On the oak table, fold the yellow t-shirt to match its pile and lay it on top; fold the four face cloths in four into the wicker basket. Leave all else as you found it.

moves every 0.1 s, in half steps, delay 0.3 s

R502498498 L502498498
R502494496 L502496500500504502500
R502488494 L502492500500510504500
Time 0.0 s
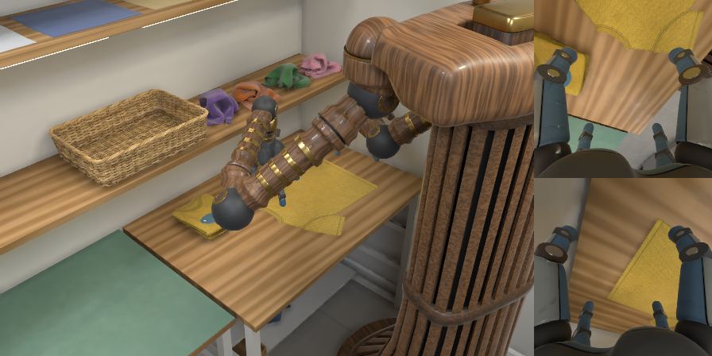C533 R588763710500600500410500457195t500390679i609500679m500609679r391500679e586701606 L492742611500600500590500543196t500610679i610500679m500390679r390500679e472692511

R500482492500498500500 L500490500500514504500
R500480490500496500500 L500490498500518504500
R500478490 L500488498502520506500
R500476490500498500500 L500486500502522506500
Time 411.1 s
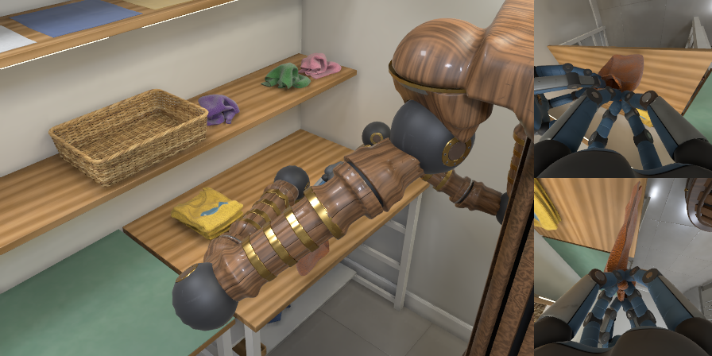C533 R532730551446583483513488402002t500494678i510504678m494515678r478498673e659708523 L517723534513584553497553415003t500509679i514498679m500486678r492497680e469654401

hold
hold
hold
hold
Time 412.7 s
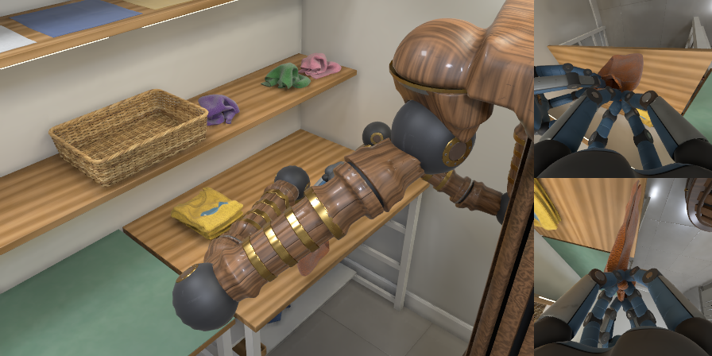C533 R532730551446583483513488402002t500494678i510504678m494515678r478498673e659708523 L517723534513584553497553415003t500509679i514498679m500486678r492497680e469654401

R520524484 L520524486498500498500
R520526484 L520530486
R520530484498498500500 L518534486498500500500
R518534486498498498500 L516536486498500498500
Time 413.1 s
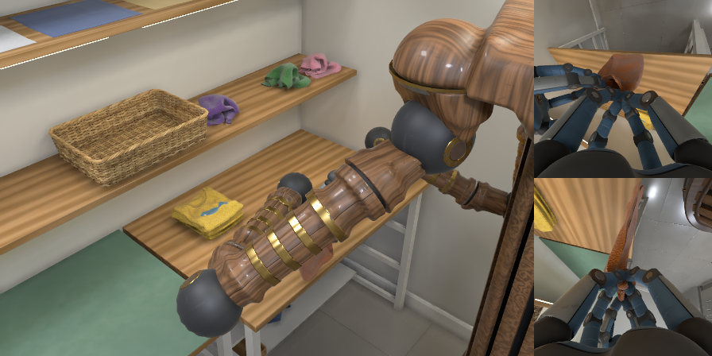C533 R534734548447583482513487402002t500494678i510504678m494515678r478498673e663707523 L520727531514584552498553415003t500509679i514498679m500486678r492497680e471656399

R518538486498500498500 L514540488498500498500
R514542488498500498500 L512544492496500498500
R512546492498500498500 L508548494496500498500
R508550496496500498500 L504552498496500496500
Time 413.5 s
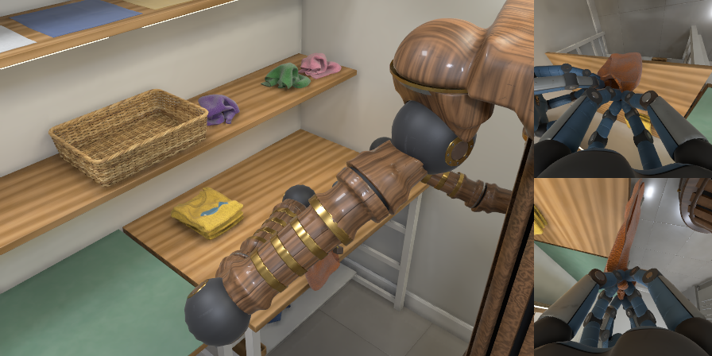C533 R538741545448583481513486402002t500494678i510504678m494515678r478498673e669706523 L523735528515585551498552415003t500509679i514498679m500486678r492497680e474659397

R502552498496500498500 L498554502494498496500
R498554504496500496500 L494554508494498498500
R494554510496500496500 L488552514494500498500t500483489i475502484m500521487r527503482
R486550516496500496500 L480548520494500496500
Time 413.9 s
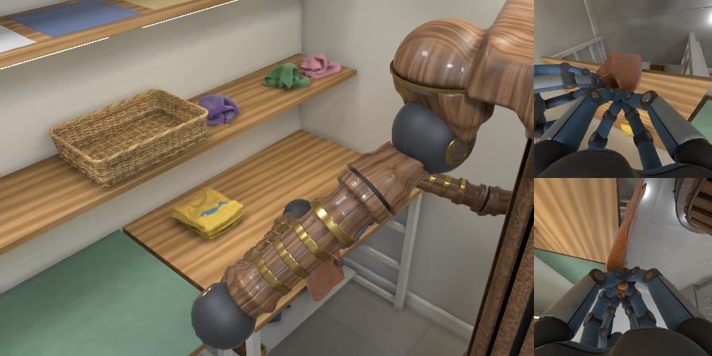C533 R540752543449584479513483402002t500494678i510504678m494515678r478498673e673705523 L524747528517586548500549413003t500509679i514498679m500486678r492497680e476662398

R480544520496500496500 L476544524496500496500t500480487i471502480m500526483r531503478
R474538526496500496500 L472538530496500496500t500477484i467502476m500529479r535502473
R472534530496500494500 L466530534494500496500t500474481i463502472m500533475r539502469
R468526534496500494500 L462524536494500496500t500471478i460502468m500536471r542502464
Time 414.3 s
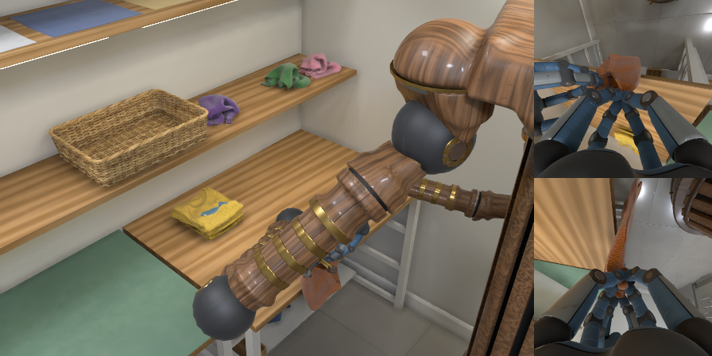C533 R537764546452584476512479403002t500494678i510504678m494515678r479498673e668706523 L521758531519587545502545411003t500509679i514498679m500486678r492498680e476665405

R464522538496500494500 L460520540496500494500t500472480i461502470m500535473r541502466
R460518540496500494500 L460518542496500494500t500478485i468502477m500528480r534503474
R460514540496500494500 L458514542496500496500t500483490i476502485m500521487r526503482
R462510540498500494500 L458510542496500498500t500485491i478502486m500519489r524503484e488488556
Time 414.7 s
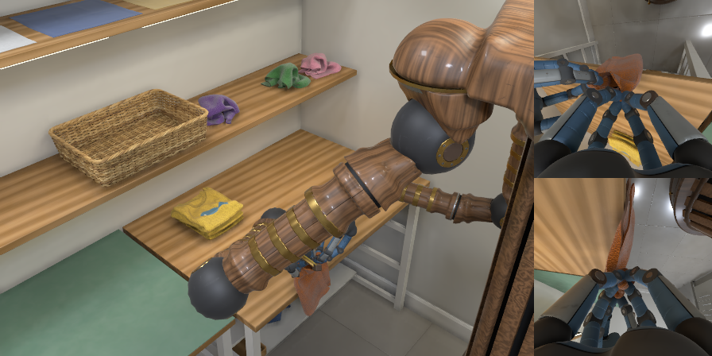C533 R530771553456585472512475404002t500494678i510504678m494515678r479499673e655708523 L513765539523588541503541409002t500508679i514498679m500487677r493497680e473664415

R462508538498500496500 L460510540496500498500e490488554
R462508538498500496500 L462510538496500496500e496494550
R464508538498500496500 L462508538498498496500e500498548
R466506536498500496500 L464508536498498498500
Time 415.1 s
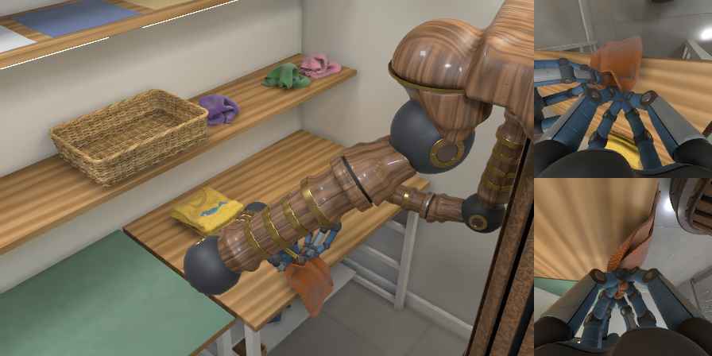C533 R521775562459586469511471405002t500494678i510504678m494515678r479499673e637709523 L503769548526589538504538408003t500509679i514498679m500486678r492498680e470661428

R468504534498500496500 L466508534498500498500
R470502530498500496500 L470508532498500498500
R470502530 L470506530498500498500
R472502528500502498500 L472504528498500498500
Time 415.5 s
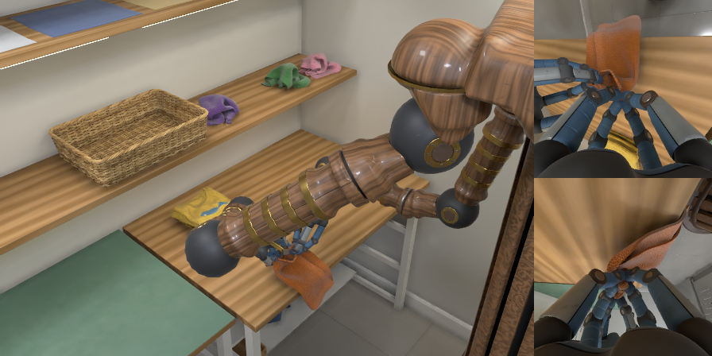C533 R512777570462586466510468406002t500494678i510504678m494515678r479499673e620706525 L494771557529589536506536407003t500509679i514498679m500486678r492498680e469660438

R476502526498502498500 L474504528498498500500
R478502524498500498500e444474520 L476504524498498500500e508498542
R478502522500500498500e446474520 L478504522498500500500e508498542
R480502520500500498500e456478522 L480502522e510500538
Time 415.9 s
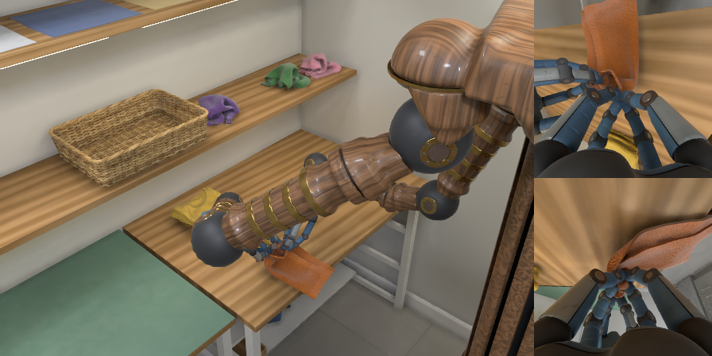C533 R505778576463586465509466406002t500494678i510504678m494515678r479499673e607702529 L487773563531589534506534406003t500509679i514498679m500486678r492498680e471661446

R486500518500500498500 L484502518500500500500
R494498510 L492500510
hold
hold
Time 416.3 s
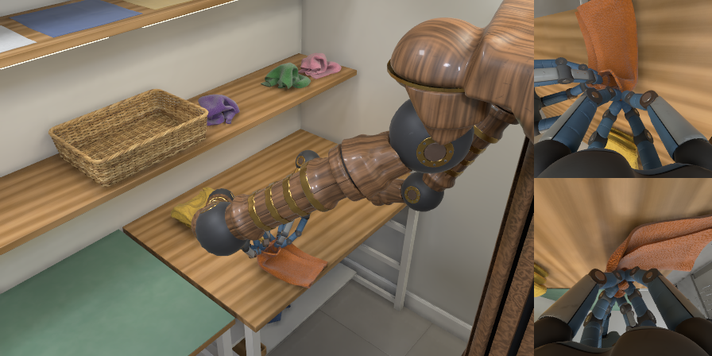C533 R500779581465586464509464407002t500494678i510504678m494515678r479499673e598697533 L482774568531589533507532406003t500509679i514498679m500486678r492498680e472661454

hold
R502498498
L502498500
hold
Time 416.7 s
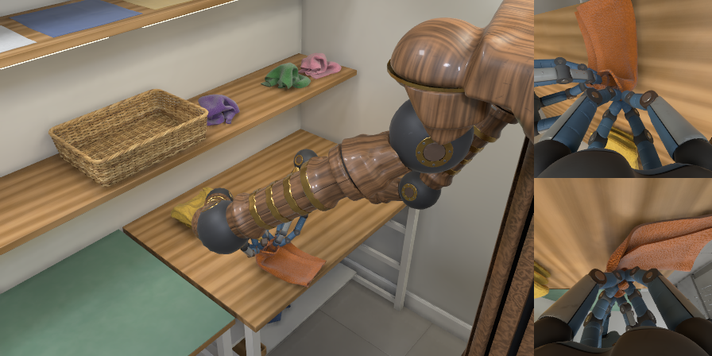C533 R500779582465586464509465407002t500494678i510504678m494515678r479499673e596696534 L481774569531589533507533406003t500509679i514498679m500486678r492498680e473661455

R502498498
hold
hold
hold
R510496496500498500500 L512496494500498500500
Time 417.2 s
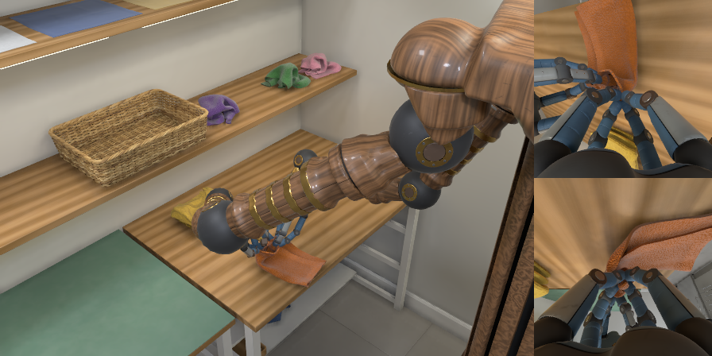C533 R499779582465586464508465407002t500494678i510504678m494515678r479499673e596696534 L481774569531589533507533406003t500509679i514498679m500486678r492498680e473661455

R518494492502496502500 L522496488502496502500
R522494490504496504500 L528494482504496504500
R524492490504496506500 L530494480504496504500
R528494488504494506500 L532494480504494506500e492498476
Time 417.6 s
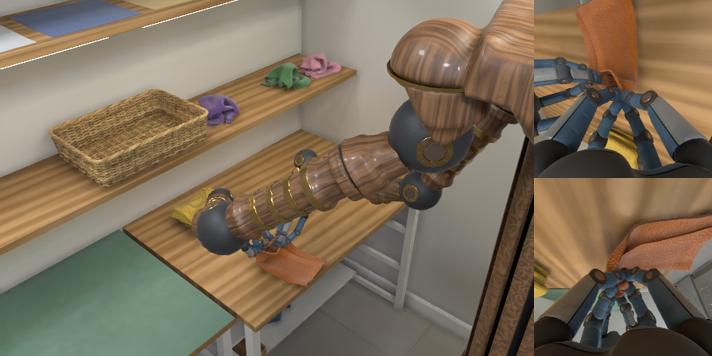C533 R500778581465587464509465407002t500494678i510504678m494515678r479499673e597697533 L483774568531589533508533406003t500509679i514498679m500486678r492498680e473661454

R530494486504494506500 L536496478504494506500e492496474
R530494486504494506500 L538498476506494506500
R532496486504494506500 L542500474506494506500
R534498484506492508500 L544500474506494506500
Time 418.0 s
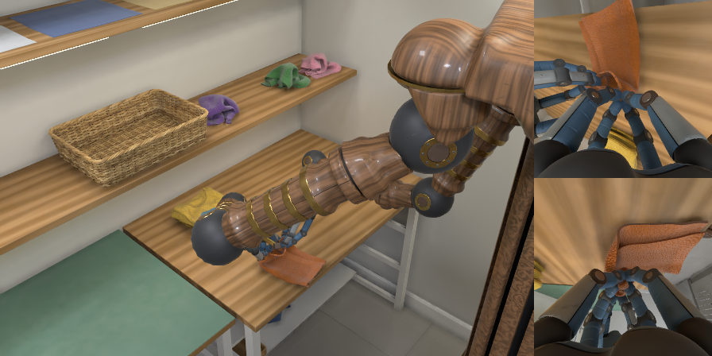C533 R506777579463586466514469406002t500494678i510504678m494515678r479499673e604700530 L489773564526589537510536407003t500509679i514498679m500486678r492498680e471661447

R534500484506492508500 L542502474506494508500m500519488
R534502484506492508500 L544506474506494508500e516524466
R532504484504492510500 L544508476506494508500
R530506486504494510500 L540510476506494508500
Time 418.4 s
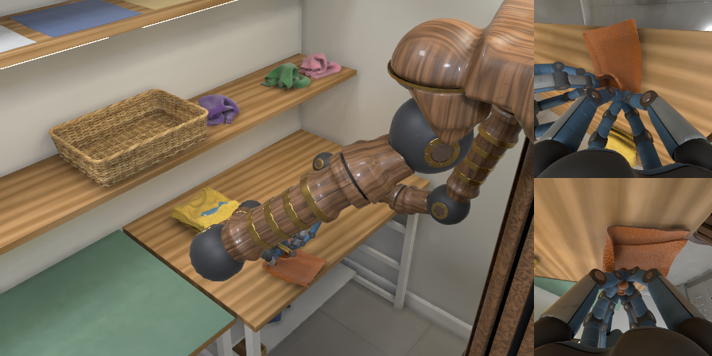C533 R512777576460586468520474405002t500494678i510504678m494515678r479499673e614704527 L497774559520588543513541410003t500509679i514498679m500486678r492498680e471663438

R528508486506494510500 L540512476506494508500
R528508484506494508500 L538514478504494508500
R526510484504494508500 L534514480504494508500
R522508488504494508500 L530514482504494508500
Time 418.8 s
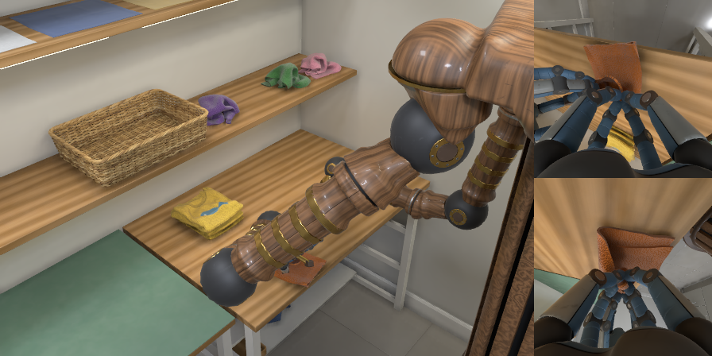C533 R518778572456585470526480406002t500494678i510504678m494515678r478498673e626707525 L505776554512587548514546412003t500509679i514498679m500486678r492498680e476670428

R522508490504494508500 L526512484504494508500
R520508492504496508500 L524510486504496506500
R516506492502496506500 L520508490504496506500
R508502494 L514504494
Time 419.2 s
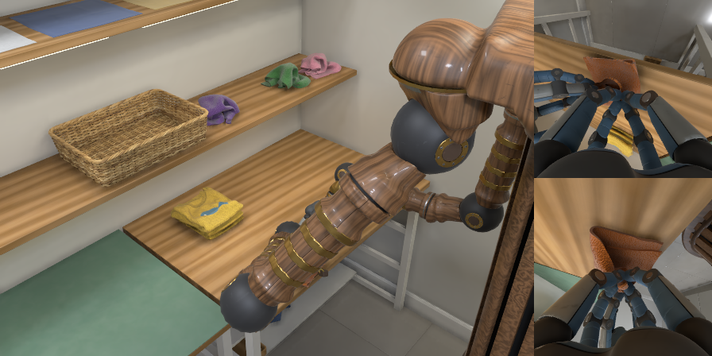C533 R523780569453583471532485406002t500494678i510505678m493515678r478498673e635708523 L512779550505586551515550415003t500509679i514498679m500486678r492498680e485679420

L506500498
hold
R502500500
hold
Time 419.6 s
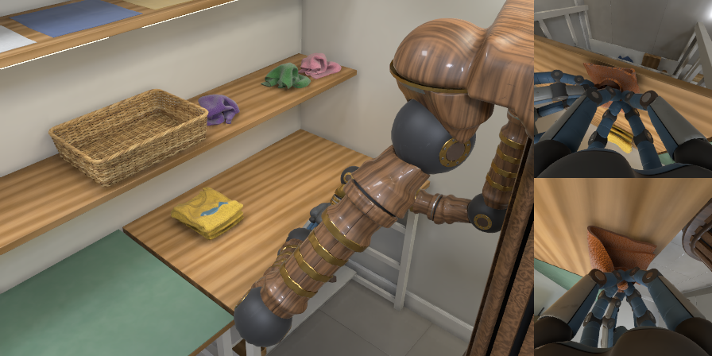C533 R526781568451582471534488407002t500494678i510505678m493515678r478498673e641709523 L515780548501585553515552416003t500509679i514498679m500486678r492498680e492683416

hold
R504502498502500498500 L506502498502500504500
R506508498500500494500 L512508496504500506500
R508510498500502490500 L516512494504500506500
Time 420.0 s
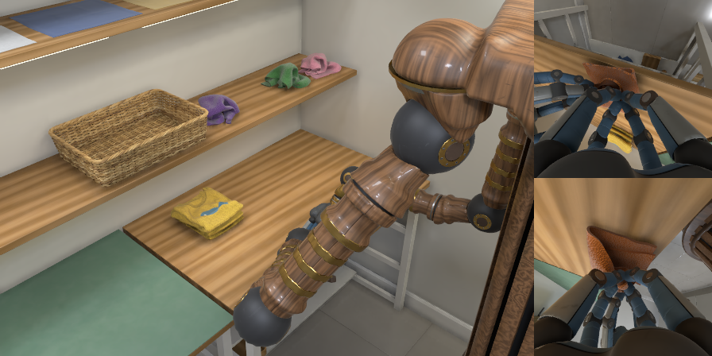C533 R526781568451582471534488407002t500494678i510505678m493515678r478498673e641709523 L515781548501585553515552416003t500509679i514498679m500486678r492498680e491683416

R508512498500502488500 L516514494504500508500
R508512498500500488500 L516514494506500508500
R508512500500500488500 L518514494506500508500
R508512498498502490500 L516512496504500508500
